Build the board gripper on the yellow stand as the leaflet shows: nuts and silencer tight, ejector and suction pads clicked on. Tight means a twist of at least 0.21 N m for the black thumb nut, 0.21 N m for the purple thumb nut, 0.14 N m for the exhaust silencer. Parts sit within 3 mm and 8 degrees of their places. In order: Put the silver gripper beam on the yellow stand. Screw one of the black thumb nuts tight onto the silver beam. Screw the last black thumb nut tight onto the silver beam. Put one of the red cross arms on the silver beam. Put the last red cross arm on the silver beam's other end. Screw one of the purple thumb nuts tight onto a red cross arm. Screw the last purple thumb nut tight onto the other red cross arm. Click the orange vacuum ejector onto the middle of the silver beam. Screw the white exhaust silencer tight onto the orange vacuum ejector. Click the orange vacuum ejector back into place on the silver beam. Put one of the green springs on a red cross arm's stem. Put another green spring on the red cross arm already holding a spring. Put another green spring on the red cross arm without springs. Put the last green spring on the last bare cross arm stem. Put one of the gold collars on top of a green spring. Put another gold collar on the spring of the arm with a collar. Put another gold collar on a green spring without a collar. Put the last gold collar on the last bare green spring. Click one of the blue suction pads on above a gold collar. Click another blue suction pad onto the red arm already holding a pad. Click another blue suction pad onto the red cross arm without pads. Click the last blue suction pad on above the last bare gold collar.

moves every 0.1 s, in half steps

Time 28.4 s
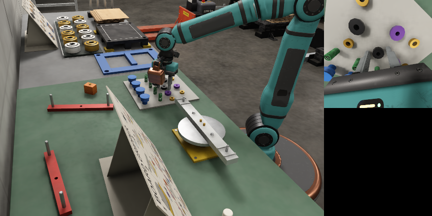C533 R509658534500600500591500459043

hold
hold
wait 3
R503484501
R504468498
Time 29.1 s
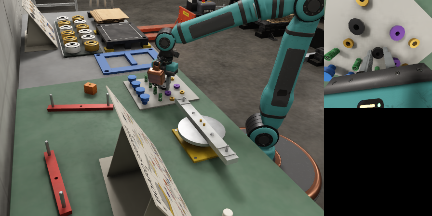C533 R509658534500600500591500459028

R508442483501490502500
R514424463500476500500
R525422432500454500500
R533432405500436500500
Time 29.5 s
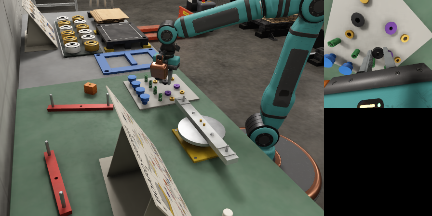C533 R510648529500600500595500469028

R539444386500422500500
R542450376500416500500
R544452372498412498500
R543452372498412498500
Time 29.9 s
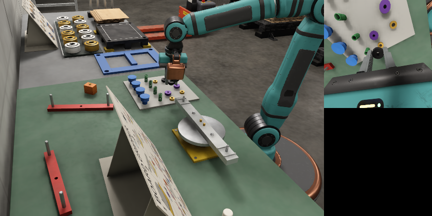C533 R516640511500600501599500513028

R543452373498412498500
R544454373498412499500
R544454373498412499500
R544454374498412499500
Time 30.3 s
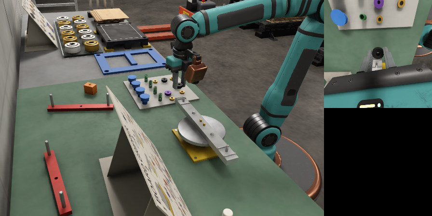C533 R523633490500600501581500558028

R544454374498412499500
R543456374499412499500
R543468377499414498500
R540486383499420498500
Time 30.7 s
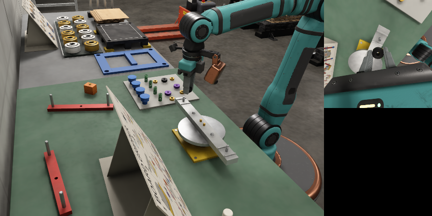C533 R530626470500600501545499589028

R532522408497436499500
R523552434497456499500
R513562463498474499500
R507554484
